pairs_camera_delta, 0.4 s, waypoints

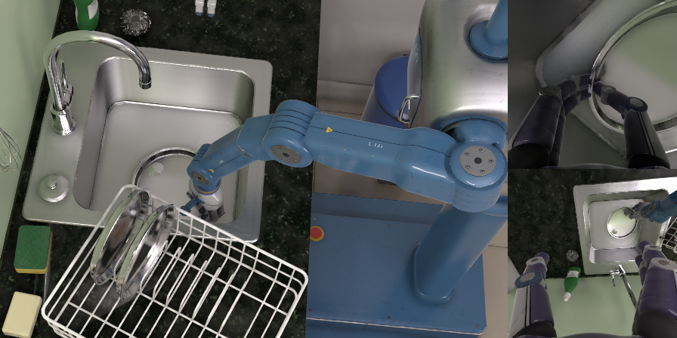R -87 -376 1675, -8 46 88, -9 88 -47, 126, tips 0 -75 146, 12 74 147, -12 74 147. L -117 102 2000, -8 47 88, -72 -64 28, 0, tips 0 9 144, 12 -7 146, -12 -7 146. Camera 1842, 8 -47 -88

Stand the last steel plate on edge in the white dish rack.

R: position x=+0 y=+0 z=+0 thumb thumb_x=+0 thumb_y=+0 thumb_z=+0 index index_x=+0 index_y=+0 index_z=+0 middle middle_x=+0 middle_y=+0 middle_z=+0 | L: position x=-2 y=-16 z=-23 rotation rx=-0.1 ry=+0.1 rz=-0.1 thumb thumb_x=+0 thumb_y=-8 thumb_z=-4 index index_x=+0 index_y=+6 index_z=-3 middle middle_x=+0 middle_y=+8 middle_z=-3
